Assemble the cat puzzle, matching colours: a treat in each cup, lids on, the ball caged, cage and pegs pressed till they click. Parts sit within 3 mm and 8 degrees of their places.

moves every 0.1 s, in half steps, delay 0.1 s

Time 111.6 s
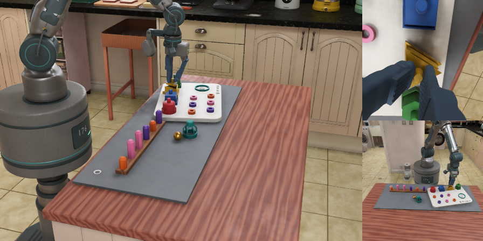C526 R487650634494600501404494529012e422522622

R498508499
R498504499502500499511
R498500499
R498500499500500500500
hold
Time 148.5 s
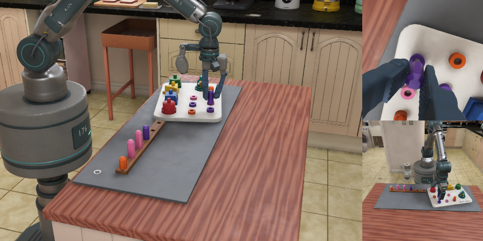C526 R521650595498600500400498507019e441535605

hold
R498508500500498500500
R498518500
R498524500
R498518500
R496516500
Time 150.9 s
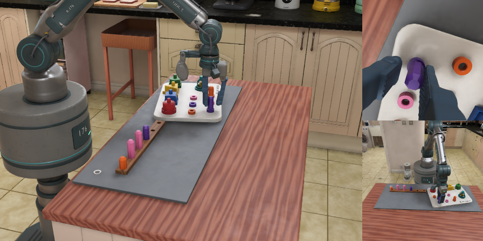C526 R521655595498600500400498506029e444538605

R494466500
R494454496
R485440485
R470432468502502500500
R448440447502506500500
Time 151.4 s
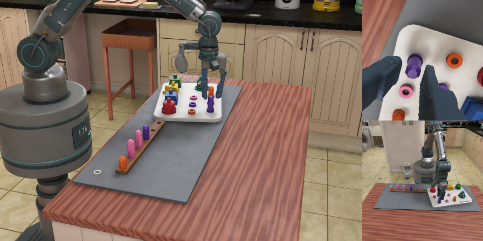C526 R519647594498600500400498506029e440534605

R431458429500508500503
R423480420498508500500
R421492417500508500500
R420502418500508500500
R419504418500508500500
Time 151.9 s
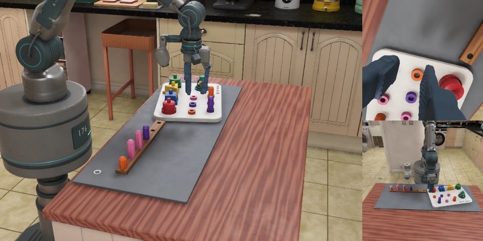C526 R504638577499600501401499512032e426525599

R420506418498506500500
R420506417498506500500
R421506418498508500500
R423506418498508500500
R421508419498508500500
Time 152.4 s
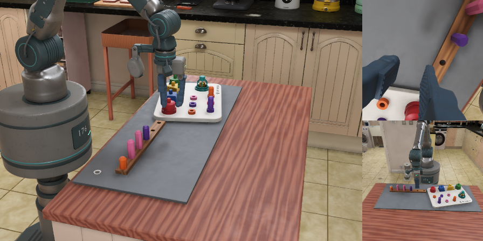C526 R484640556500600501402499518032e415521591

R424510420498508502500
R431512427498508500500
R441516440498506500500
R457518459
R473516474
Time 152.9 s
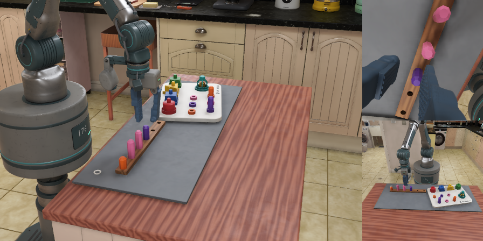C526 R466643537500600501403500525032e409520584

R489510489
hold
hold
hold
R499498502500502500500
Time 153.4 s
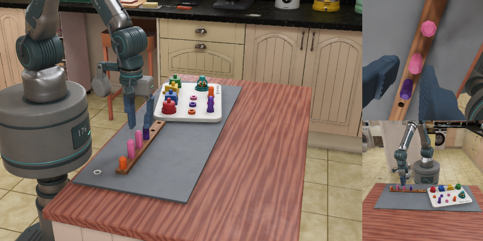C526 R463646534500600501403499525032e409521582

R499500502
R499516502
R499536504
R499552504
R499554502
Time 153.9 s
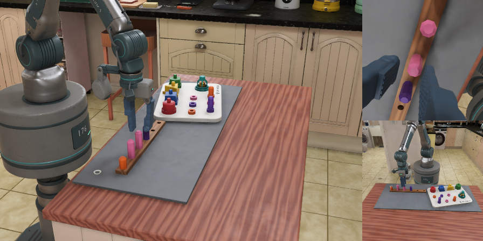C526 R463650534499600501403499526032e411522580

R499542502
R498526501
R499512502
hold
R499500502
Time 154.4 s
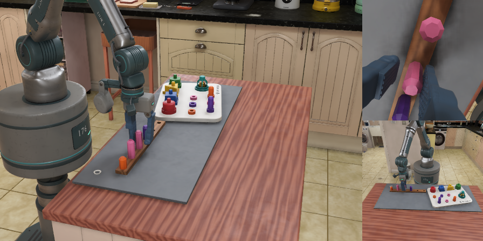C526 R463659534499600501403499526032e415525576

hold
R499498502500500500468
hold
hold
hold
hold
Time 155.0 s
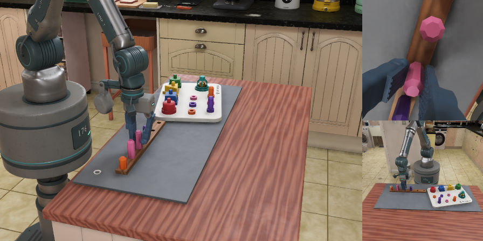C526 R463660534499600501403499526019e415526576

hold
R499486502
R499468502
R503440510
R509416525
R521410548500498500500
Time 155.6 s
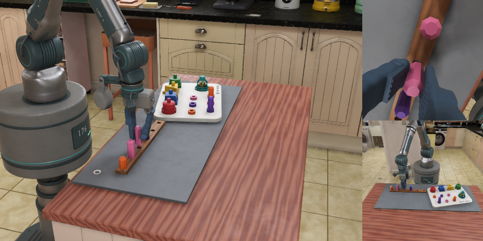C526 R463654534499600501403499526019e413523579

R535424575500494500500
R544452596501492502500
R550476605500494502500
R551494609502494500500
R552504609502494498500
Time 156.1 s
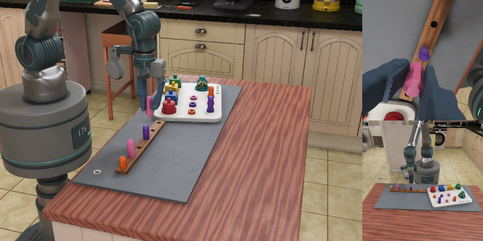C526 R472639552498600500402498522019e408517592

R551508610502492500500
R551508610502492500500
R552508610502492500500
R552508611502494498500
R551510609502494500500
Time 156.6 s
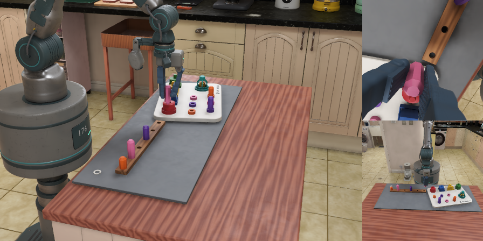C526 R485640579498600499401498516019e414518601

R551510609502494500500
R552510608502492500500
R553512608502492498500
R549516603502494498500
R544522592502494500500
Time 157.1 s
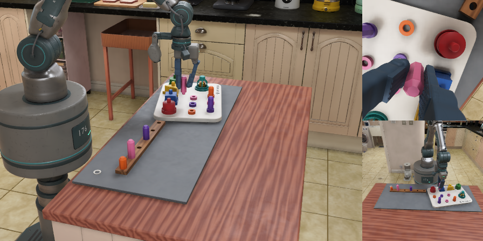C526 R498643606498600499401498510019e423522611

R533526571
R522528544
R510520521502498498500
hold
R498500500
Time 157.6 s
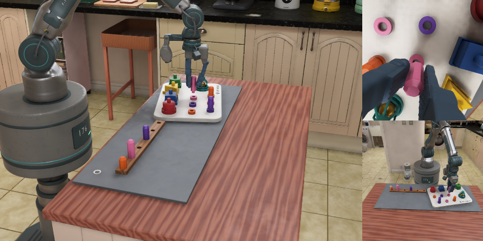C526 R506649622498600500400498507019e432527617

R498498498
hold
R498500498
R498510498
R498518498
R498522498
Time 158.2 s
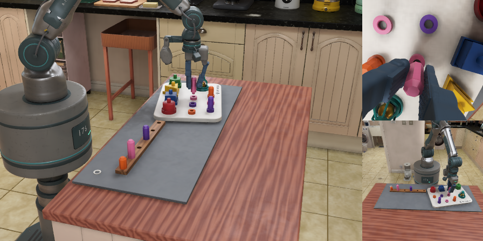C526 R506651622498600500400498506019e432528617

R498518498500500498500
R498516500
R498520500
R498524500
R498528500
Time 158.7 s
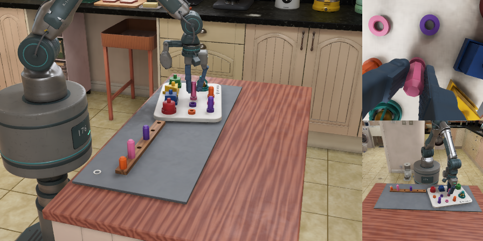C526 R506655622499600500400499506019e434529617

R498530500
R498534500
R498536500
hold
hold
R496518500
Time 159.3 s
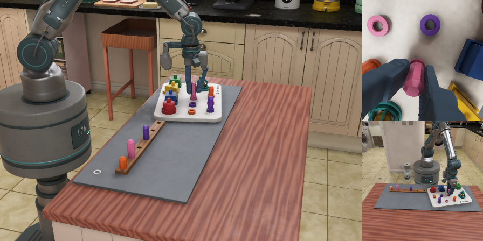C526 R506655622500600500400500506019e435530617

R496502500500500502510
R496500500
R498498500
R498498500
R498496500
R496490500
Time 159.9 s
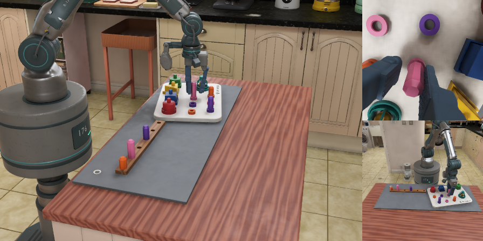C526 R506655622499600500400499506029e435529617

R494480500
R494466500
R494452496
R493434488500502500500
R486424473500506500500
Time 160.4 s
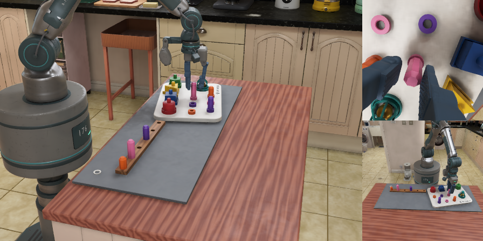C526 R506650622499600500400499506029e431527617

R472432446500514500500
R457454419500520500503
R447480403500524500500
R446496399500526500500
R445508397498528502500
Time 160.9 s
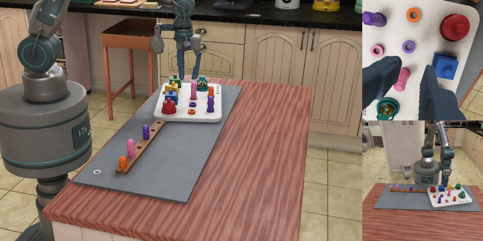C526 R498637608500600501402499519032e419520611

R446512396499526502500
R444514398498526501500
R445514398498526501500
R444516397498526501500
R446516397498526501500
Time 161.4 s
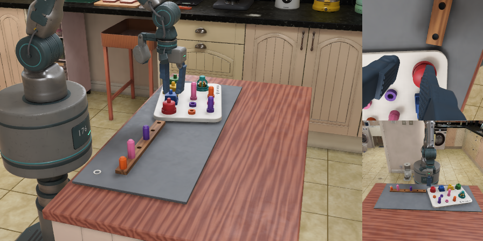C526 R485640582499600501409499541032e413517602

R445518398498526501500
R448518401497526499500
R452520410497524499500
R456522423498520501500
R469524446498514501500
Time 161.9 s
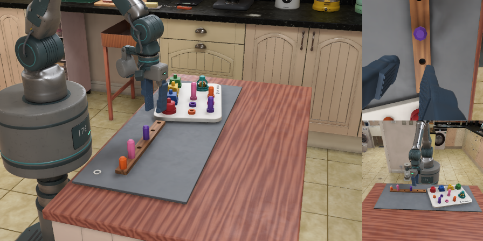C526 R472644557500600501420499560032e410518592

R481522467498508501500
R491512487
R497504497
hold
hold
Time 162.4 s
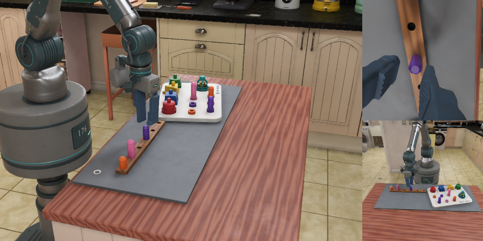C526 R468649549499600501425499566032e411520587

hold
hold
R498498504
hold
hold
R500496503
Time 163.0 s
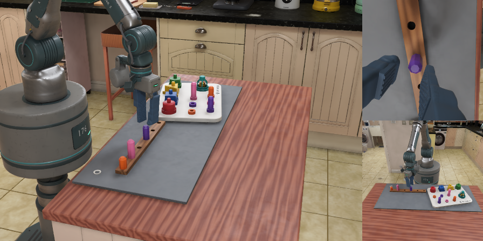C526 R468649549499600501424499565032e411520588

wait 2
R498514501
R498530501
R497542503
R498540501499500498500
R498532501
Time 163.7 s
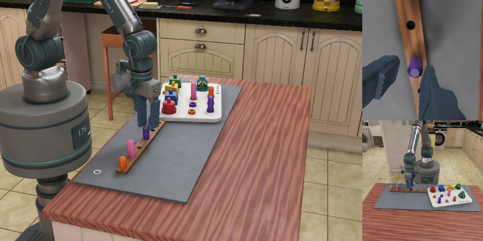C526 R468654549499600501424499565032e414521586

R498520501
R497510503
R497504503
hold
hold
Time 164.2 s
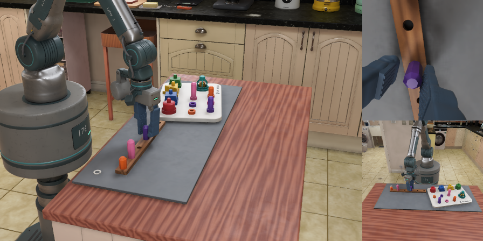C526 R468660549499600500424499565032e417523584

R498498501500500500468
hold
hold
hold
R500496503
hold
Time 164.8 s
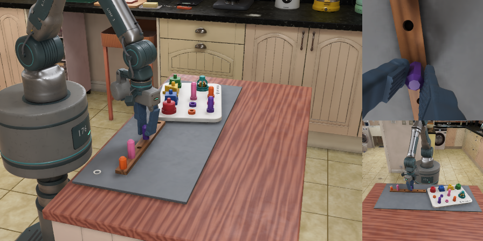C526 R468660549499600501424499565019e417523584

R500494503
R500482503
R501466507
R514456528500502500500
R531456553500504500500
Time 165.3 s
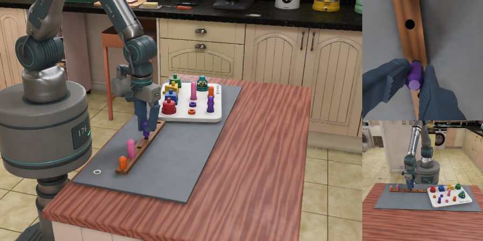C526 R469656550500600500425499566019e415522585

R547460574500504500500
R554466586500504500500
R557470592501506499500
R557474594503506500500
R559476593503506500500
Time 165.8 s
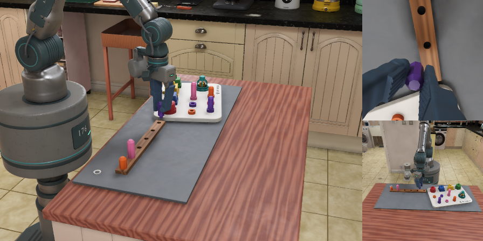C526 R481647569499600500428500569019e415520595

R558478594503506500500
R559478594501506499500
R557480593501506499500
R557488594501506499500
R556498592501506499500
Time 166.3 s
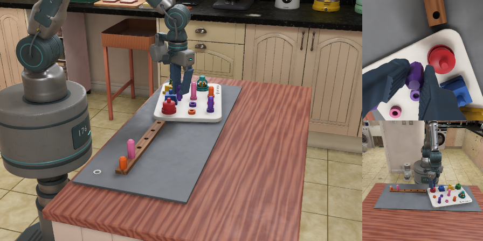C526 R496642592499600500431499573019e421521604

R550514579503506500500
R539528562
R524534537501502499500
R510530516
R500518503
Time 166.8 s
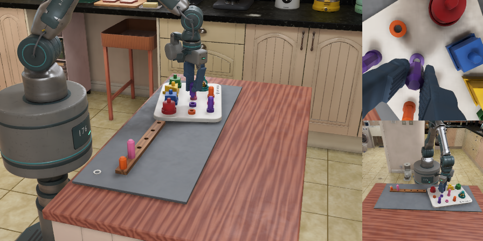C526 R506648608498600500434499575019e430526611

hold
hold
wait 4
R497498497
hold
hold
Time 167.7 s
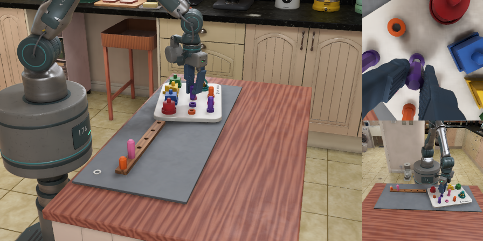C526 R506650608499600500434499575019e431527611

hold
R497508500502500501500
R497518500
R498522499
R498518499
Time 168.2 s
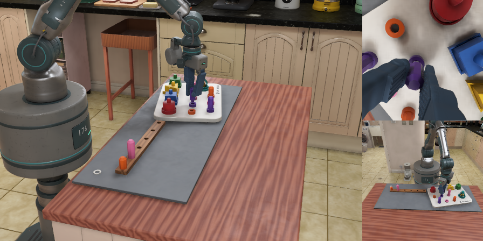C526 R506652608498600501434498575019e433528611

R498516499
R497520500
R497524500
R497528500
R497534500
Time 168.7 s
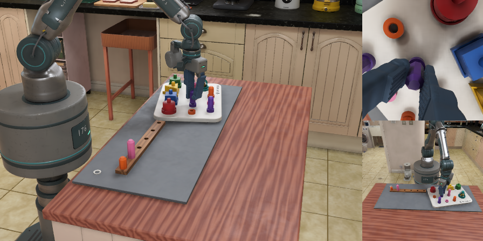C526 R506655608499600501434499575019e434529611

R497532500
R497534500
hold
hold
R497516500
R497502500503500503510
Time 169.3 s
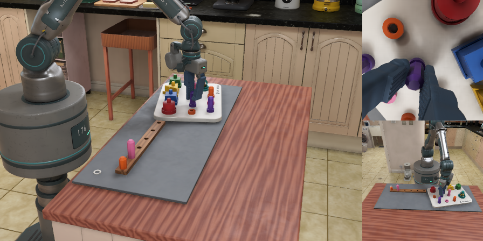C526 R506655608499600500434499575019e435530611

R497498500
hold
hold
R497496500
R496490502
R496480502
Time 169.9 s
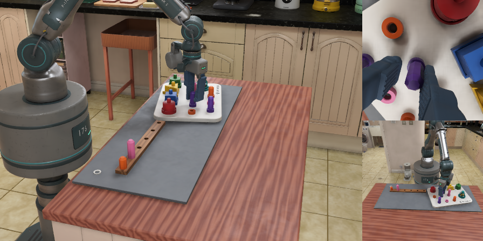C526 R506655608498600501434498575029e435530610

R496466502
R494454498
R487438481500502500500
R476430458
R463438429500506500500
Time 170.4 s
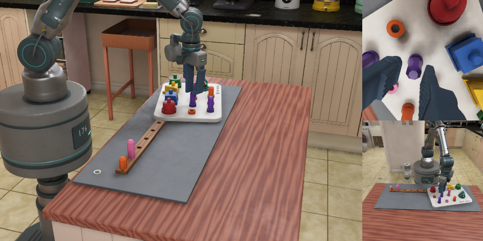C526 R505647607498600502434498575029e430526610

R452460409500508500500
R445482400497508500500
R445494396497508500503
R443502397497508500500
R443504396500508500500
